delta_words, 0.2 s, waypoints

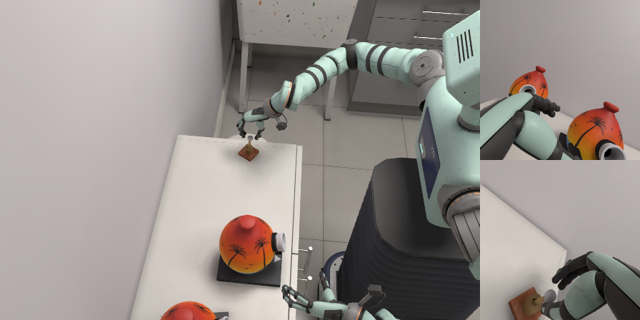R 31 1102 976, -8 99 -8, -96 -5 28, 28, tips 13 19 105, 20 59 105, 5 60 105. L 149 1040 460, -41 26 87, 91 11 40, 81, tips 13 10 103, 18 -89 104, 3 -89 105. Base. Camera 1188, 0 78 62, 100 0 0

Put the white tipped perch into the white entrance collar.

R right 1 down 9 tipaway 0 open 1t500500500i500500500m500500500 L right 0 B500500500
